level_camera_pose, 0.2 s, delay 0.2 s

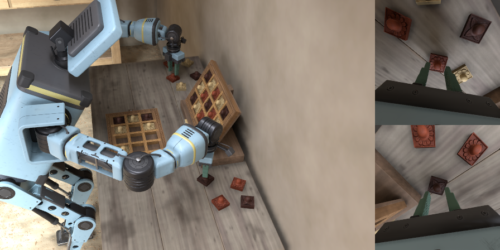R 104 1179 1093, 0 100 0, -18 0 -98, 36. L -37 1189 1774, 0 100 0, 68 0 -73, 36. Base. Camera 1238, 2 66 75, 100 -3 0
R526795523500600500482500402036 L491797693500600500568500427036 B500500500

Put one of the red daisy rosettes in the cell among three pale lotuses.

L491802693500600500568500427036
